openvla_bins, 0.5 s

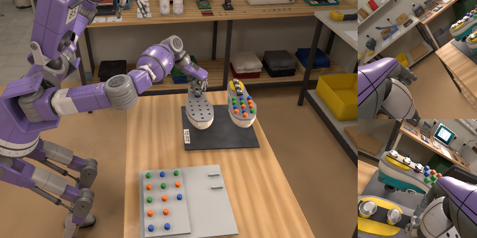R 78 -115 1381, 1 79 61, 97 13 -18, 9, tips 21 30 124, 16 63 126, 7 45 63, -10 43 55. L -216 -476 1549, 1 80 60, -100 7 -7, 96, tips 15 12 123, 21 -106 124, 4 -106 125, -13 -107 122. Base. Camera 911, -1 -80 -60

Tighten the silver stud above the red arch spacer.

128 121 123 128 128 128 65 125 117 129 127 138 128 128 126 134 128 127 132 128 128 128 128 128 128 255 128 128 128 128 128 128 128 128 128 128 128 128 128 128 128
